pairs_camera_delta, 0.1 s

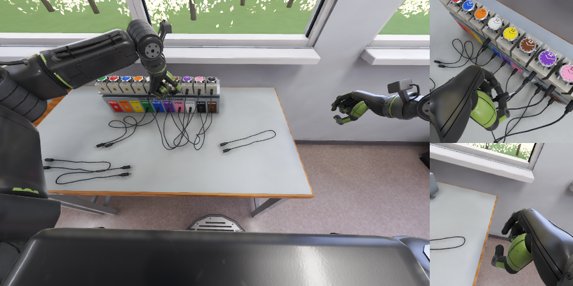R 415 -99 507, -40 38 83, 19 -85 48, 13, tips 17 27 106, 17 66 107, 6 44 74, -10 40 66, -22 39 60. L -149 -190 562, 51 41 76, 80 9 -59, 2, tips 18 -34 106, 19 -56 108, 7 -45 62, -10 -43 55, -22 -42 51. Base. Head 1 56. Camera 556, 0 -56 -83

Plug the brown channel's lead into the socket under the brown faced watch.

R: position x=+0 y=+0 z=+0 grip=+1 thumb thumb_x=+0 thumb_y=+0 thumb_z=+0 index index_x=+0 index_y=+0 index_z=+0 middle middle_x=+0 middle_y=+0 middle_z=+0 ring ring_x=+0 ring_y=+0 ring_z=+0 little little_x=+0 little_y=+0 little_z=-1 | L: position x=-13 y=+0 z=+21 rotation rx=-1.1 ry=-4.6 rz=-8.4 grip=-2 thumb thumb_x=+0 thumb_y=-3 thumb_z=-2 index index_x=+2 index_y=+7 index_z=-4 middle middle_x=+0 middle_y=+0 middle_z=+0 ring ring_x=+0 ring_y=+0 ring_z=+0 little little_x=+1 little_y=+1 little_z=+0 | base forward=+0 left=+0 turn_left=+0.0
